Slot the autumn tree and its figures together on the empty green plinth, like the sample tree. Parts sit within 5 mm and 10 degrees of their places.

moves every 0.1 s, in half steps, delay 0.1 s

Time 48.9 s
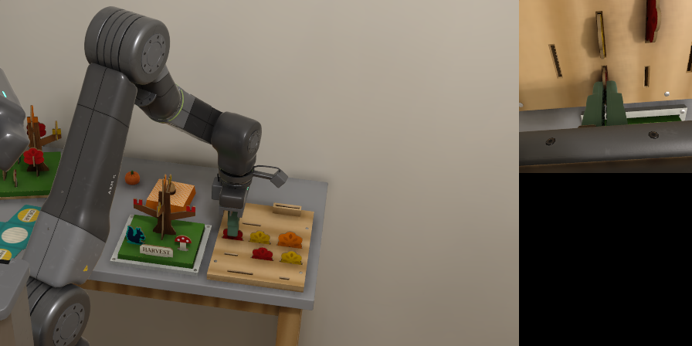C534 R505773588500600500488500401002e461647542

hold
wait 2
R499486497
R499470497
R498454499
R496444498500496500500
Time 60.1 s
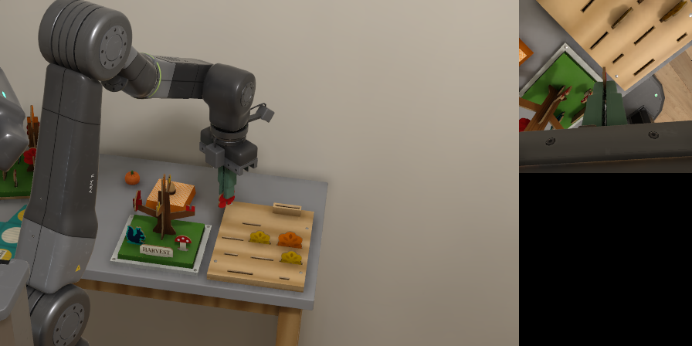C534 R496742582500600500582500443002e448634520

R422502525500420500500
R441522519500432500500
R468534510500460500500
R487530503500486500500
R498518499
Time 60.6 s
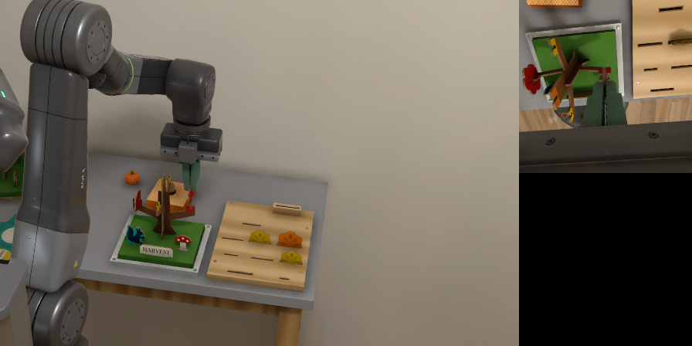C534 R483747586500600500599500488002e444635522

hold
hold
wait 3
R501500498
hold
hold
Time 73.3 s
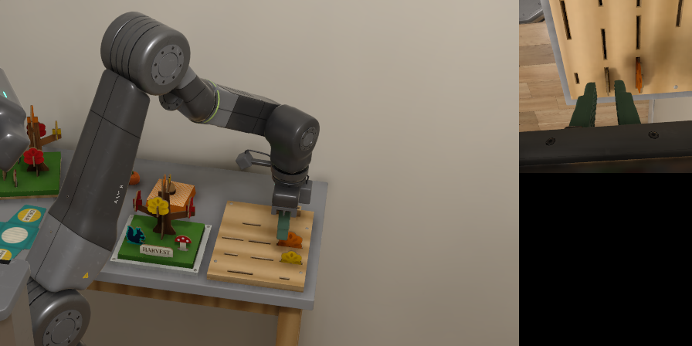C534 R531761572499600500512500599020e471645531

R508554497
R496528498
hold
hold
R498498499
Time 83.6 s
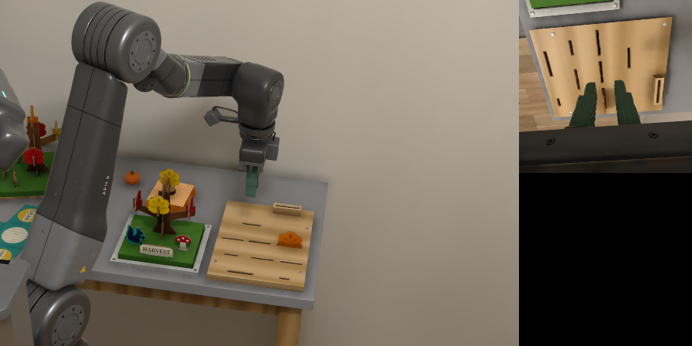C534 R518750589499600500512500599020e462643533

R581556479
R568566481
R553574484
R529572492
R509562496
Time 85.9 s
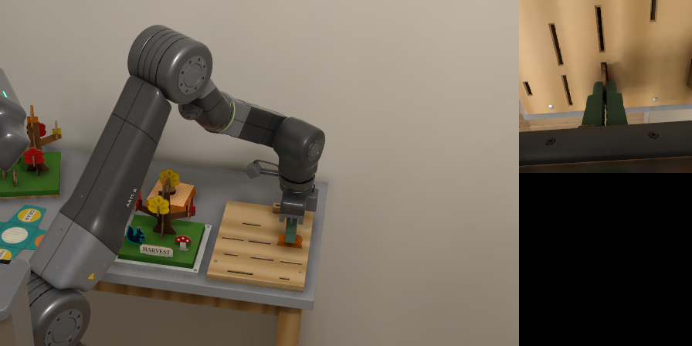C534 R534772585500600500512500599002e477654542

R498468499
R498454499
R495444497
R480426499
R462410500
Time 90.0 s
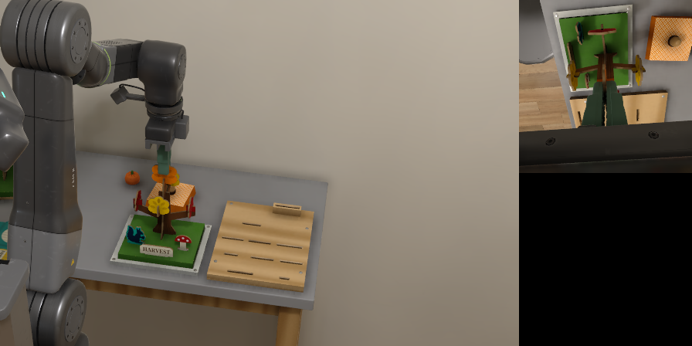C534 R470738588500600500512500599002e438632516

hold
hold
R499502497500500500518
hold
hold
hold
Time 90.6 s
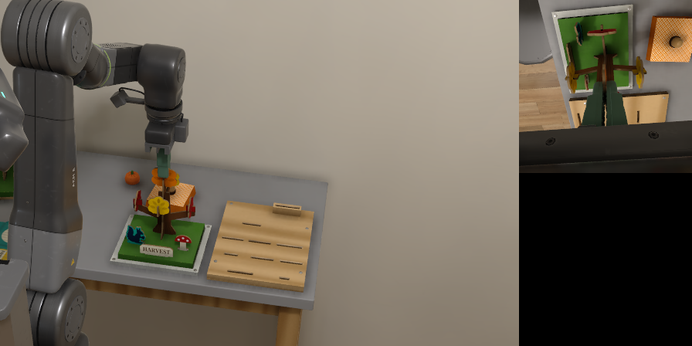C534 R470739588500600500512500599008e438632516

R498498499
hold
hold
hold
R500476500
R500448500500500500525
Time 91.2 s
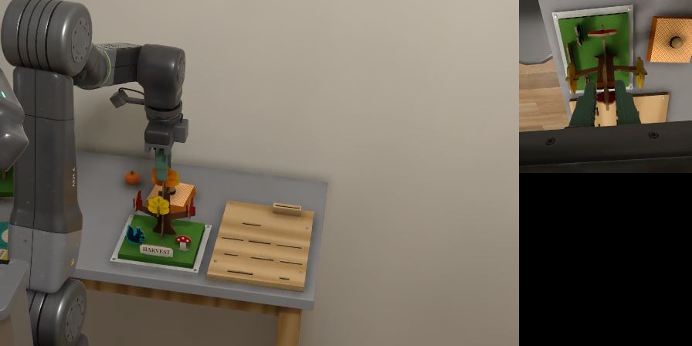C534 R470739588500600500512500599020e438632515

R499418497
R499402497
R499408497
R498430499
R500462500
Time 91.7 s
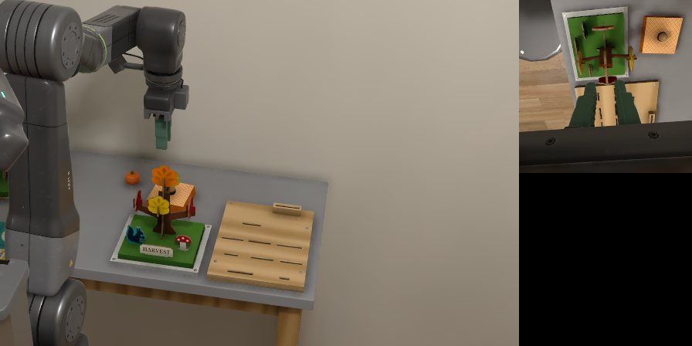C534 R470717588500600500512500599020e436630506

hold
hold
hold
hold
hold
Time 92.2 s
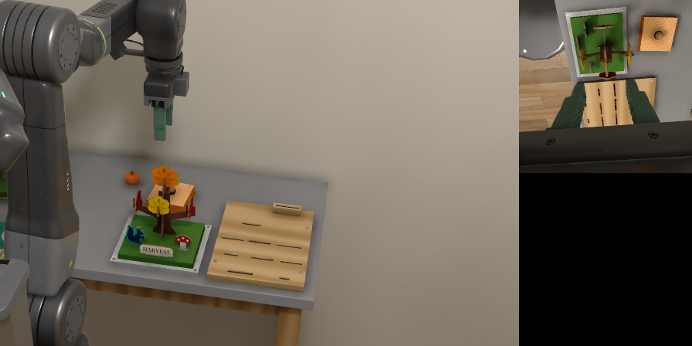C534 R470714588500600500512500599045e436630506

hold
hold
hold
hold
hold
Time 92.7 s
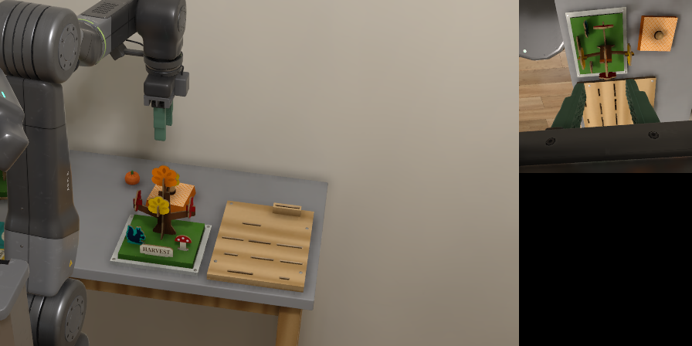C534 R470714588500600500512500599045e436630506

hold
hold
hold
hold
hold
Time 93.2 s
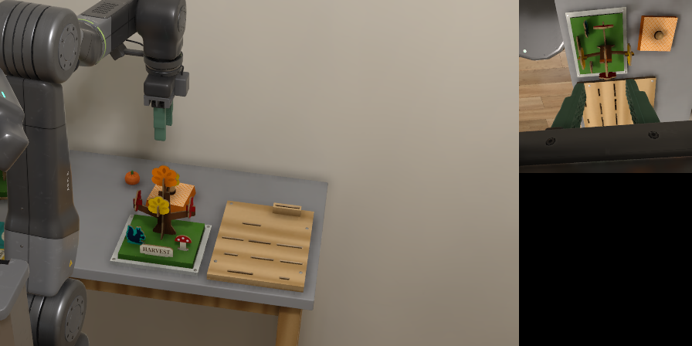C534 R470714588500600500512500599045e436630506

done
